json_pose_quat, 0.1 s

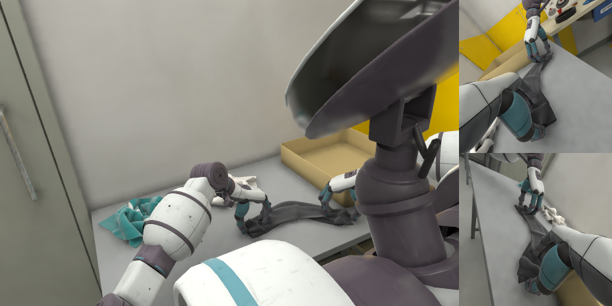R 623 -386 23, 4 5 -100, 74 67 6, 57, tips 21 16 153, 30 93 155, 6 93 154. L 718 -121 23, 1 -6 -100, -11 99 -6, 54, tips 21 -18 153, 30 -93 155, 6 -93 154. Base. Camera -63 264 704, 83 -34 -44, -42 -91 -8
{"right": {"position": [0.623, -0.386, 0.023], "rotation": [0.008, 0.408, 0.912, 0.030], "gripper": 0.057, "thumb": [0.021, 0.016, 0.153], "index": [0.030, 0.093, 0.155], "middle": [0.006, 0.093, 0.154]}, "left": {"position": [0.718, -0.121, 0.023], "rotation": [0.004, -0.055, 0.998, -0.032], "gripper": 0.054, "thumb": [0.021, -0.018, 0.153], "index": [0.030, -0.093, 0.155], "middle": [0.006, -0.093, 0.154]}, "base": [0.000, 0.000, 0.000]}

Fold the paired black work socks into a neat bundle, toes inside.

{"right": {"position": [0.627, -0.383, 0.019], "rotation": [0.010, 0.408, 0.912, 0.034], "gripper": 0.038, "thumb": [0.022, 0.021, 0.153], "index": [0.030, 0.087, 0.155], "middle": [0.006, 0.088, 0.154]}, "left": {"position": [0.720, -0.126, 0.020], "rotation": [0.004, -0.055, 0.998, -0.036], "gripper": 0.046, "thumb": [0.021, -0.023, 0.153], "index": [0.030, -0.088, 0.155], "middle": [0.006, -0.088, 0.154]}}
